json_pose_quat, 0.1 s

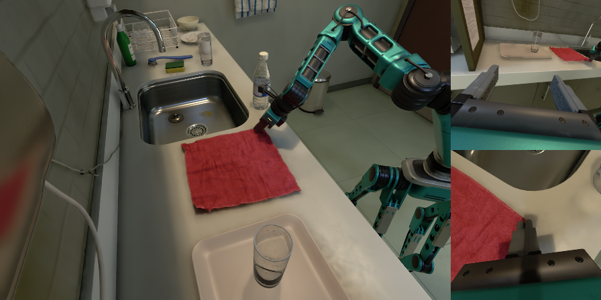R 43 -645 21, -12 -53 -84, -97 22 0, 2. L 431 115 179, 30 -95 -11, -95 -30 -5, 94. Camera 748 -523 592, -68 -25 -69, -30 95 -5
{"right": {"position": [0.043, -0.645, 0.021], "rotation": [0.222, 0.597, -0.750, 0.178], "gripper": 0.002}, "left": {"position": [0.431, 0.115, 0.179], "rotation": [0.381, 0.591, -0.455, 0.546], "gripper": 0.094}}

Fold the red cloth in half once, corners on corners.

{"right": {"position": [0.052, -0.644, 0.038], "gripper": 0.005}}
